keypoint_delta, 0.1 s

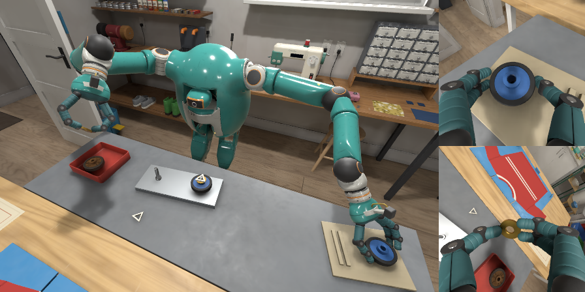R -356 326 450, -10 68 -72, -78 -51 -37, 23, tips 0 -24 130, 12 15 130, -12 16 130. L 453 585 258, 35 66 -67, -92 10 -39, 71, tips 0 46 146, 12 -42 147, -12 -42 147. Base. Camera 617, 1 64 77, 100 -1 0

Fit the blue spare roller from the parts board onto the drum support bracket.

R500500500489493495512508506t500508496i500496498m500495498 L500500500504499502496500498t500502500i500505500m500499500 B500500500
